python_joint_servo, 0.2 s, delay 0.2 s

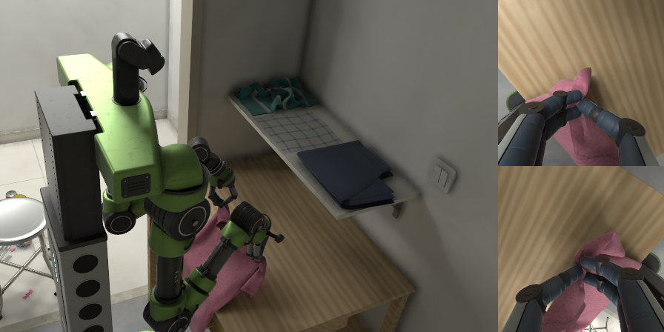R joints -16 -9 144 11 -89 163, 414 -110 912, 14 0 -99, -80 -59 -11, 0, tips 0 -6 142, 12 8 145, -12 8 144. L joints -4 -10 145 19 -91 155, 415 160 912, 13 0 -99, 81 -58 11, 0, tips 0 5 142, 12 -7 145, -12 -6 144. Torso joints 548. Base. Camera -273 -1109 2104, 42 70 -58, 88 -45 10
right.servo_j([-0.279, -0.153, 2.506, 0.192, -1.552, 2.842])
right.gripper.move(0.000)
right.move_thumb(0.000, -0.006, 0.142)
right.move_index(0.012, 0.008, 0.145)
right.move_middle(-0.012, 0.008, 0.144)
left.servo_j([-0.078, -0.170, 2.524, 0.332, -1.596, 2.713])
left.gripper.move(0.000)
left.move_thumb(0.000, 0.005, 0.142)
left.move_index(0.012, -0.007, 0.145)
left.move_middle(-0.012, -0.006, 0.144)
torso.move(0.548)
base.move(0.000, 0.000, 0.000)

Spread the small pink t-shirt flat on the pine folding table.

right.servo_j([-0.276, -0.147, 2.496, 0.195, -1.551, 2.839])
right.move_thumb(0.000, 0.009, 0.134)
right.move_index(0.012, -0.005, 0.139)
right.move_middle(-0.012, -0.005, 0.138)
left.servo_j([-0.077, -0.164, 2.514, 0.333, -1.594, 2.711])
left.move_thumb(0.000, -0.010, 0.133)
left.move_index(0.012, 0.007, 0.138)
left.move_middle(-0.012, 0.006, 0.139)
